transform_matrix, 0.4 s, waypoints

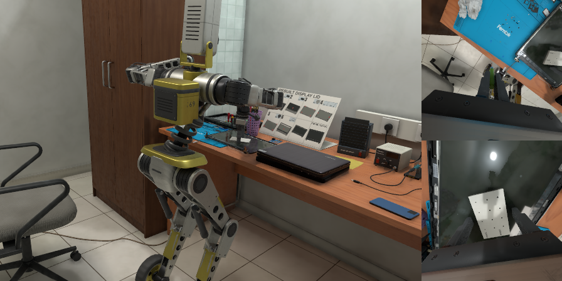R 463 61 774, 0 3 -100, -89 -45 -2, 86. L 311 326 964, 0 0 -100, 33 -94 0, 10. Base. Camera -1034 -1065 1320, 71 64 -29, 68 -74 4
right matrix: 0.447 -0.895 0.001 0.463 -0.894 -0.447 0.034 0.061 -0.030 -0.017 -0.999 0.774; gripper: 0.086
left matrix: 0.944 0.331 -0.002 0.311 0.331 -0.944 -0.004 0.326 -0.003 0.003 -1.000 0.964; gripper: 0.010
base: 0.000 0.000 0.000

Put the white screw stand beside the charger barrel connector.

right matrix: 0.443 -0.897 0.003 0.463 -0.896 -0.442 0.026 0.061 -0.021 -0.014 -1.000 0.775; gripper: 0.072
left gripper: 0.000
